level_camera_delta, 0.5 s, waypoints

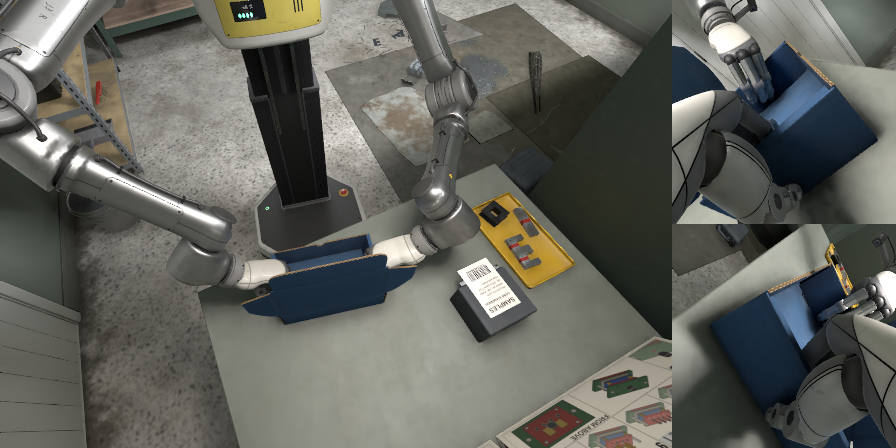R -150 739 246, 17 93 -34, 90 0 44, 3, tips 17 40 133, 21 60 135, 6 58 135, -11 54 131. L 65 741 301, -20 97 -16, 95 23 19, 11, tips 17 -37 132, 26 -64 135, 7 -65 134, -10 -65 131. Base. Camera 766, -3 86 51, 100 3 0

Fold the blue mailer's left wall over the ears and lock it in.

R499501499500500500497t496531486i500481491m500493496r500496498 L504504502499500508489t491479492i496519492m499507497r500505498 B500500500
